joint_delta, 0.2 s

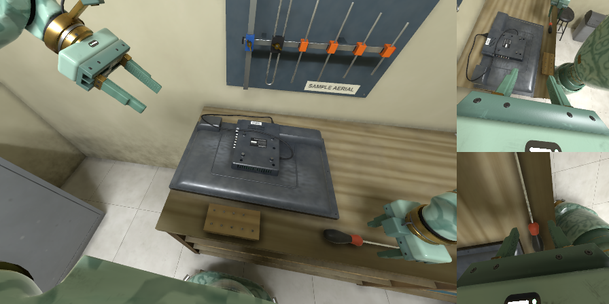R joints 67 84 -80 134 -136 89 114, 339 -346 790, 0 1 -100, -100 -5 0, 60. L joints 94 73 -63 111 157 -95 -21, 446 240 1057, 0 -71 -71, -100 0 0, 60. Torso joints 236. Base. Head 11 53. Camera 184 15 1262, 59 12 -80, 20 -98 0

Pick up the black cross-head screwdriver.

R465485483464483450511462
